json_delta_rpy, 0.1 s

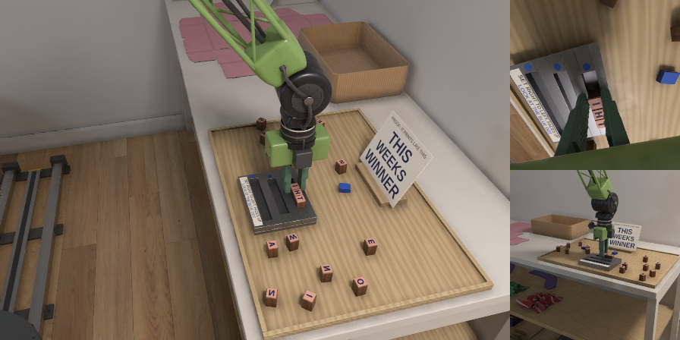R 913 -16 32, 0 0 -100, 100 6 0, 20. Camera 725 -653 651, 13 75 -65, 98 -17 -1

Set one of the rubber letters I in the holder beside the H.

{"arm": {"position": {"x": 0.0, "y": 0.1, "z": 0.0}, "grip": 0.31}}
